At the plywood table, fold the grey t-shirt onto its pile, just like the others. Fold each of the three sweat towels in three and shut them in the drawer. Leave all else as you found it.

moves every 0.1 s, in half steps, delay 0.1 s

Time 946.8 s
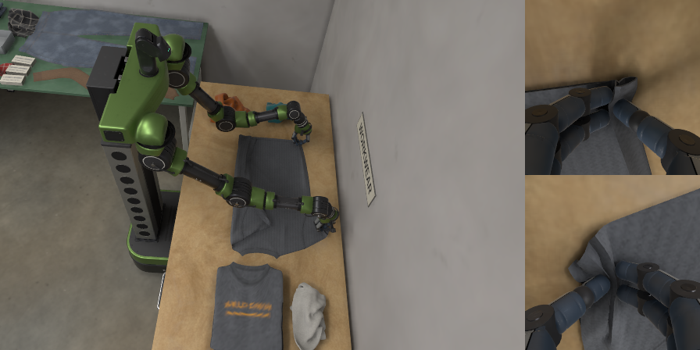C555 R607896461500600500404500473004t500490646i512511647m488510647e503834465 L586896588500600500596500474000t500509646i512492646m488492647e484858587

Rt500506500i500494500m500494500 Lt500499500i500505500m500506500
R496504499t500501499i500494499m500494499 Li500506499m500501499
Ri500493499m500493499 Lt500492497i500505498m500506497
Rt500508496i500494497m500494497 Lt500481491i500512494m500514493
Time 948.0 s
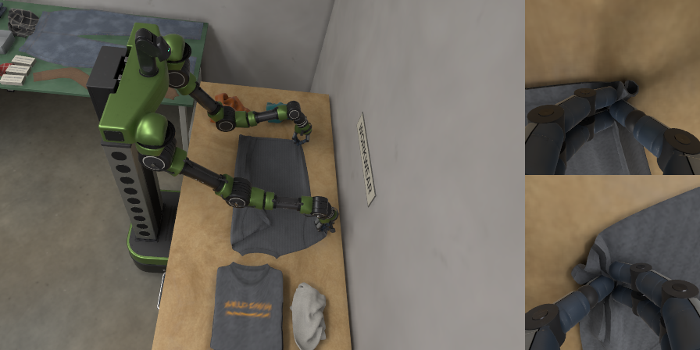C555 R606896461500600500404500473000t500493645i512506647m488506647e503835465 L586896588500600500596500474000t500506646i512495646m488495647e484858587

R486488500 L492496501
R480478499 L490492501
R470464500 L486484502
R462454499 L483478504
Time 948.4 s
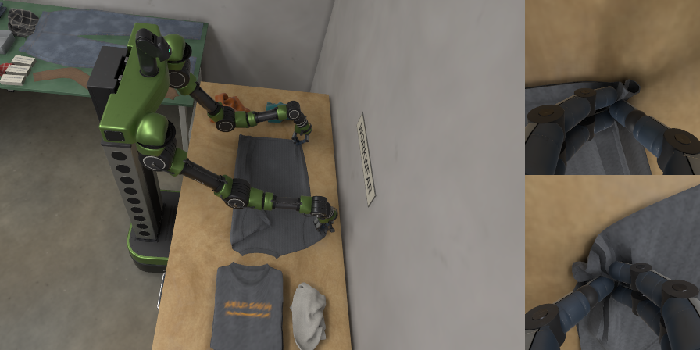C555 R605895461500600500404500473000t500493645i512506647m488506647e501837465 L585896588500600500596500474000t500506646i512495646m488495647e483858587

R456446498 L479474503
R450442499 L477474503
R448442499 L477474503
R443442500 L477474503
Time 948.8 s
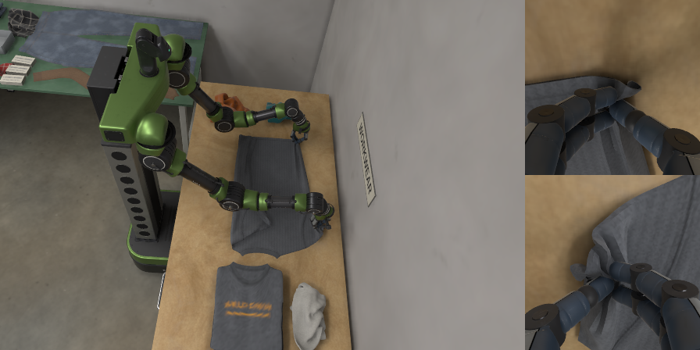C555 R599887460500600500404500473000t500493645i512506647m488506647e496844465 L582892589500600500596500474000t500506646i512496646m488495647e482859587

R443440500 L475474503
R441440500 L475472503
R437438501500500500500 L473472502
R435436501 L471472502500500498500
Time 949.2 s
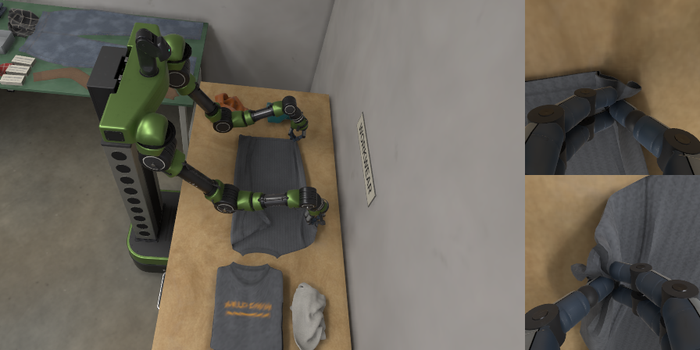C555 R590878460501600500404500473000t500493645i512506647m488506647e491849465 L579888589500600500596500474000t500506646i512495646m488495647e480860587

R431434502500500498500 L469472502
R429432502 L469472502501500496500
R427436502501500496500 L469472504501500496500
R427440502501500496500 L469476504499500496500
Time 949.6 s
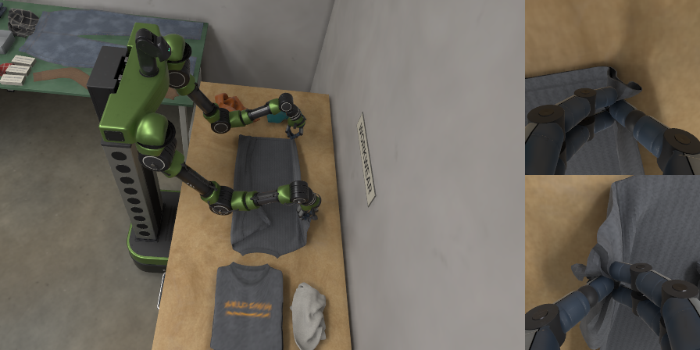C555 R580867460502600500404502473000t500493645i512506647m488506647e486854465 L574884589502600500596499474000t500506646i512495646m488495647e477862587

R429452502501500496500 L471480504499500494500
R433466503501500496500 L473486502
R437486501501500496500 L473494502501500494500
R441504500499500494500 L475500503501500494500
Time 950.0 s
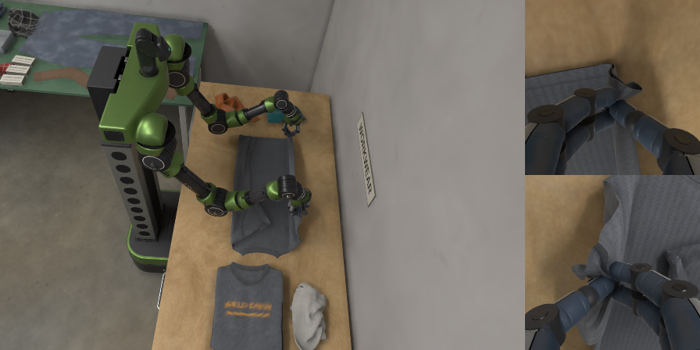C555 R568859461505600500404505474000t500493645i512506647m488506647e481857465 L570881590505600500596495474000t500506646i512495646m488495647e473864587

R443522500499500494500 L477506503501500494500
R445534500499500494500 L478510501499500494500
R445546500501500494500 L480514501499500492500
R447552501501500494500 L480518501499500492500
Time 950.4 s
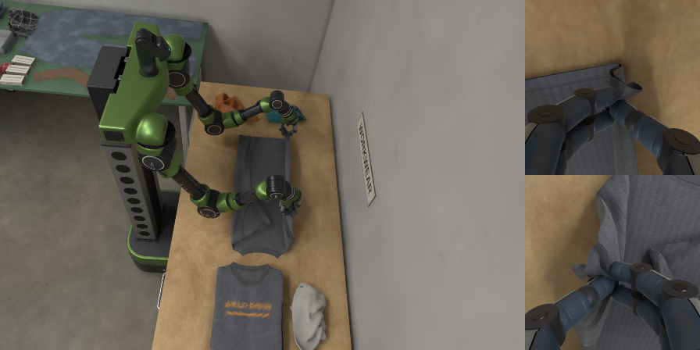C555 R559861461509600500404508474000t500493645i512506647m488506647e473863466 L567881590508600500596492474000t500506646i512495646m488495647e469867587

R449556501501500494500 L480518501499500492500
R451556501499500494500 L480520501501500492500
R451552501499500494500 L482518501501500492500
R451548501499500492500 L482518501501500494500
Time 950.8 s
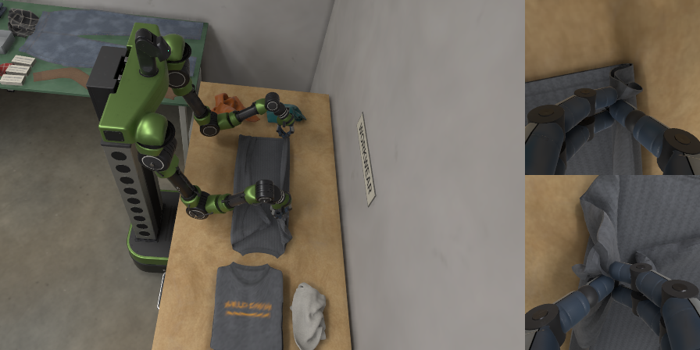C555 R551870461512599500404511474000t500493645i512506647m488506647e460869467 L564884590512599499596488474000t500506646i512496646m488495647e463869587

R453544502 L484516502499500494500
R453542502501500494500 L482514499499500494500
R453542502501500494500 L484514500499500494500
R455540502499500494500 L484516500501500494500
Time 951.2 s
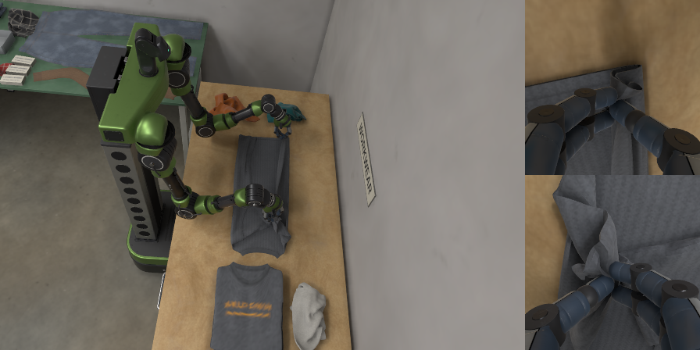C555 R544878461516599500405515473000t500493645i512506647m488506647e448873469 L561887590516599499595484474000t500506646i512496646m488495647e458871586

R457538502499500494500 L486514502501500494500
R461534503499500494500 L486514502501500494500
R467530501 L488510500
R474524500501500496500 L490508501
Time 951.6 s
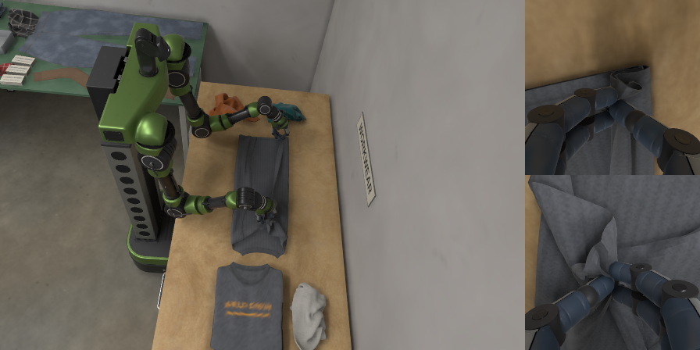C555 R538884461519598499405518473000t500493645i512506647m488506647e436875470 L559890590519598500595481474000t500506646i512496646m488495647e453872586

R482518499 L492506501500500498500
R486512500
hold
L498500500
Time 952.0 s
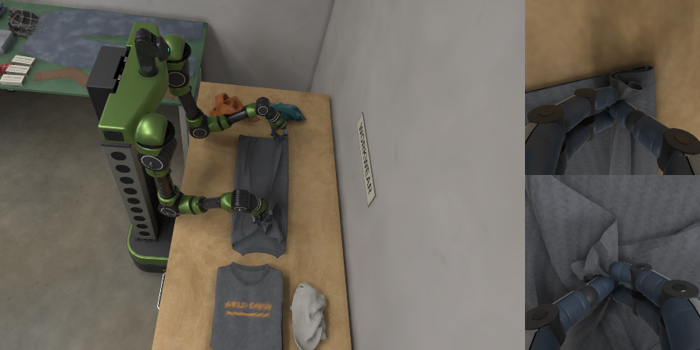C555 R534888461521598500406520474000t500493645i512506647m488506647e431876472 L558891590520598500594480474000t500506646i512496646m488495647e451873586

hold
hold
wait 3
R494500499 L494500501498500498500
R492504501500500498500 L490502503
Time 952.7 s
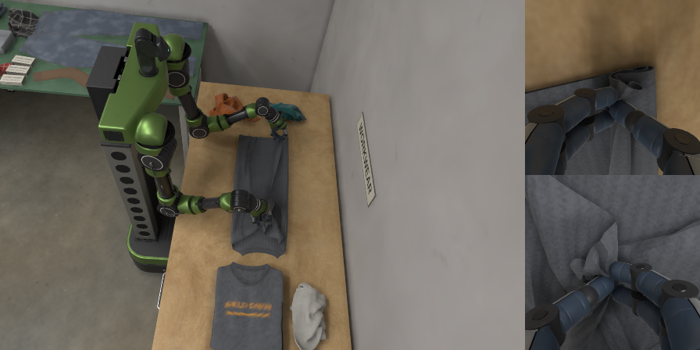C555 R534888461521598500406520474000t500493645i512506647m488506647e430876472 L558891590521598500594480474000t500506646i512496646m488495647e450873586

R488508500501500496500 L484504502
R484510500 L479506503501500496500
R484512500499500496500 L477506503
R484510500499500496500 L477506503501500496500
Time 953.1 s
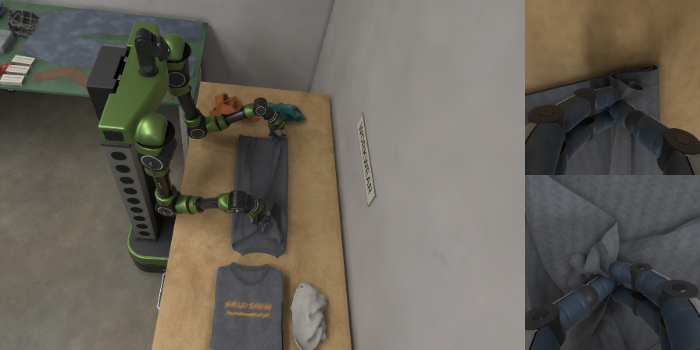C555 R532889461522598500406521474000t500493645i512506647m488506647e427876472 L556892590522598499594478474000t500506646i512496646m488495647e448874585

R484512500 L479506503501500496500
R486508498501500496500 L484506502
R490506499
hold
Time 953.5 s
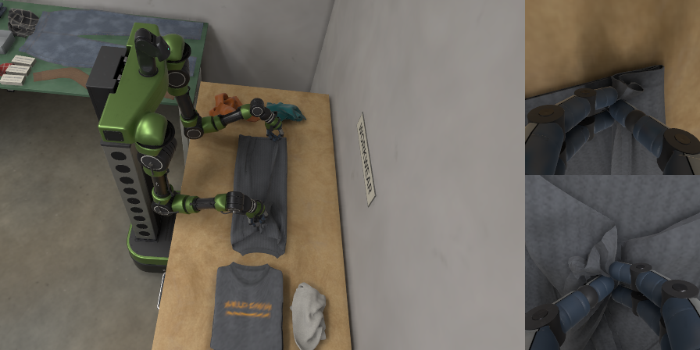C555 R530891461524597500406523474000t500493645i512506647m488506647e423876473 L553893591524597500594477474000t500506646i512496646m488495647e443875585

hold
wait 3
R498498500500500502500t500525485i500482490m500481490 L498498502500500502500t500476485i500518490m500519490
R498496500499500504500t500506494i500498496m500498496 L498496502t500493494i500502496m500503496
R500496500499500506500t500485500i500517500m500517500 L498496502499500504500t500514499i500485500m500485500
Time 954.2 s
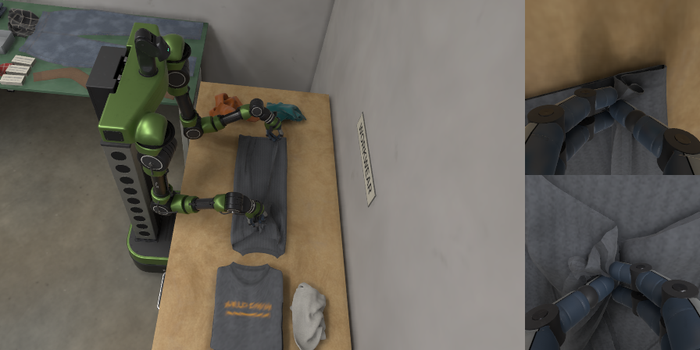C555 R530891461524597500406523474000t500493645i512506647m488506647e422876473 L552893591524597500594477474000t500506646i512495646m488495647e443875585

R500496500499500506500t500476500i500522500m500522500 L498496500499500506500t500521500i500478500m500479500
R498496500501500506500t500474502i500524501m500525501 L498496500501500506500t500524501i500477501m500477501
R496494499501500506500t500486500i500514500m500514500 L498494500501500506500t500513501i500487501m500487501
R496494499501500506500t500496500i500506500m500505500 L496494499501500506500i500495500m500495500
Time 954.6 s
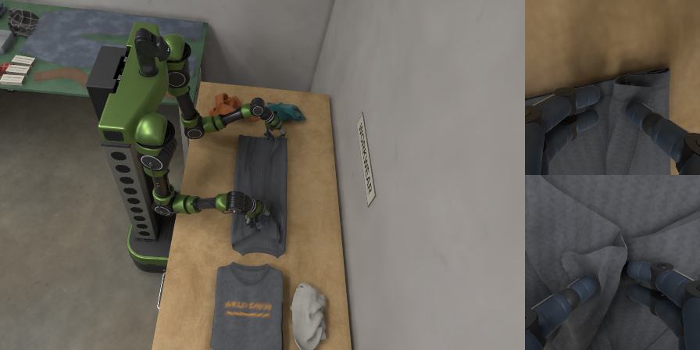C555 R530891461521598499406520473035t500473645i512525646m488525647e424876473 L552893591521598499594479474030t500524645i512477646m488478646e445874585

R496492499499500506500i500501500 L496492499499500506500t500500501
R494486501499500508500 L494484499499500508500t500499500i500501500
R490476501501500510500t500504500i500497500m500497500 L490474501501500510500
R486464500500500512500t500507499i500494499m500494499 L486460500500500512500
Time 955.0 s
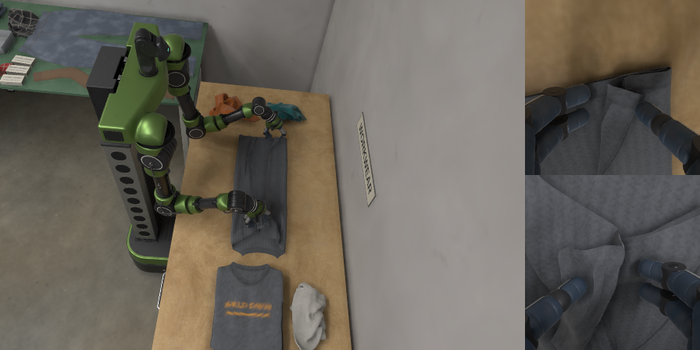C555 R529890461517598499405517473045t500468645i512530646m488530646e427876472 L552892591518598499595483474039t500529646i512472646m488473647e447874585

R484454500500500512500t500499500i500500501m500501500 L482450499500500512500
R484446500500500512500t500497500i500502500m500502500 L480438497500500512500
R486440500500500512500 L478434497500500512500
R490442501500500512500 L480436497500500512500
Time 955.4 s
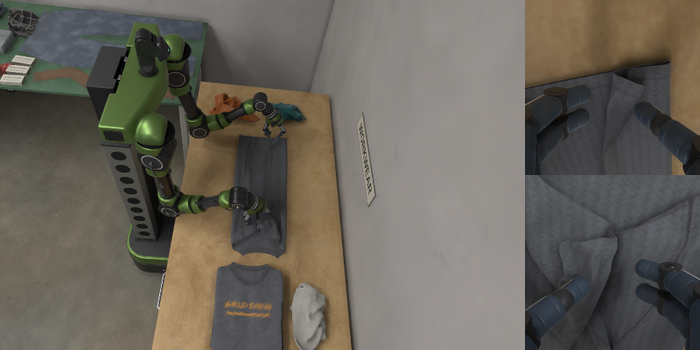C555 R527884461511599500404510473041t500470645i512529647m488528646e432876471 L549885591511599500596489474038t500528645i512473646m488473647e451873586

R492450501500500512500 L482446497500500512500
R494468501 L488462498501500510500
R496482499501500506500
hold
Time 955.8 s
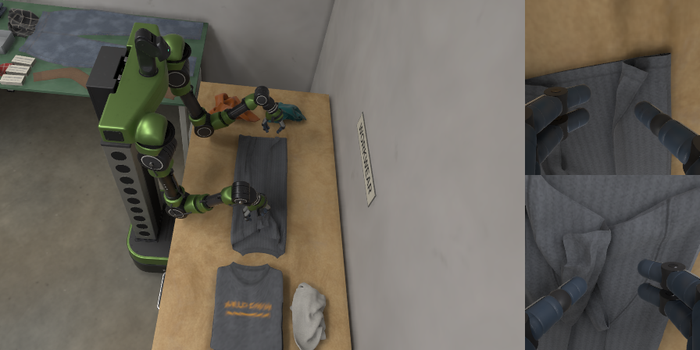C555 R526876461505600500404505473044t500469645i512530646m488529646e440875470 L547876590505600500596495474038t500528645i512473646m488473647e457871586

hold
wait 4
R500500500
hold
hold
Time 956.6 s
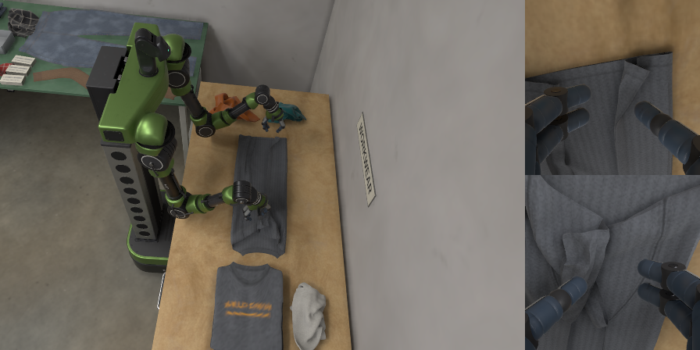C555 R526875461503600500404503474044t500469645i512530646m488529646e441874469 L546875590504600500596497474038t500528645i512473646m488473647e458871587

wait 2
R498492500e500494500 L498492500e502492500
R498478500e500480500 L498478500e502480500
R498460500e500462500 L498460500e502462500
R498444500e504450499 L498444500e504448501
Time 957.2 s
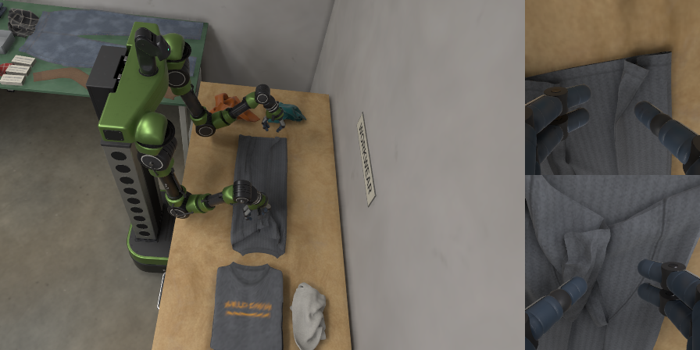C555 R526873461503600500404503473044t500469645i512530646m488529646e441874469 L546873590503600500596497474038t500528645i512473646m488473647e458870587

R498430502e510442499 L498430500e510442501
R498432502e508442499 L498432500e508440501
R498438500e504442499 L500436500e506442501
R498444500e500444500 L500442500e502442500
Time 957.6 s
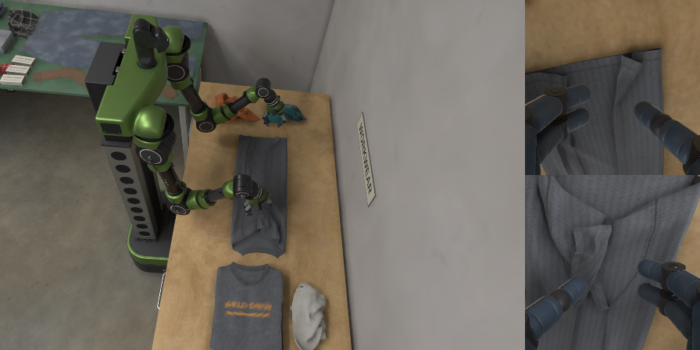C555 R526863461503600500404503474044t500469645i512530646m488529646e442865469 L546863590503600500596497474038t500528645i512473646m488473647e459861587

R498442500e500444500 L498442502e502442500
R498442500e502442500 L498440502e502442500
R498442500e502442500 L498442502e500442500
R498442500e502442500 L498442500e502442500
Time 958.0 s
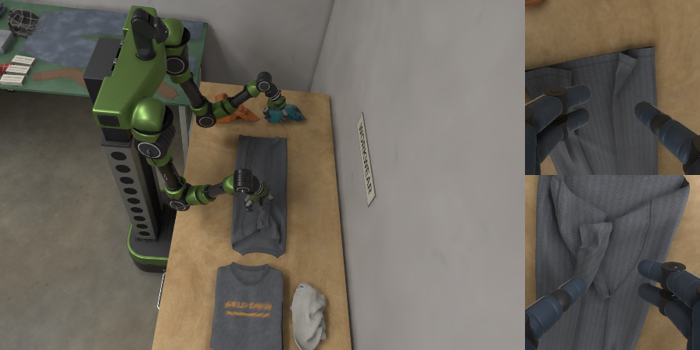C555 R526854461503600500404503474044t500469645i512530646m488529646e442856469 L546854590503600500596497474038t500528645i512473646m488473647e459852587

R498444500e500444500 L498444500e500444500
R498452500e496446501 L498452500e496446499
R498466500e492454503 L498464500e494456499
hold
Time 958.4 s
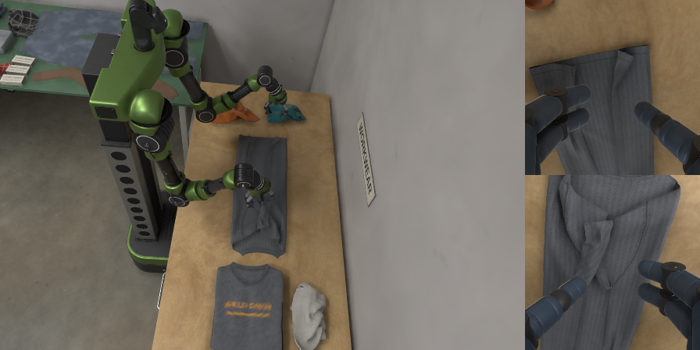C555 R526845461503600500404503473044t500469645i512530646m488529646e442847469 L546845590504600500596497474038t500528645i512473646m488473647e459843587

hold
hold
hold
L498498500 B500497500
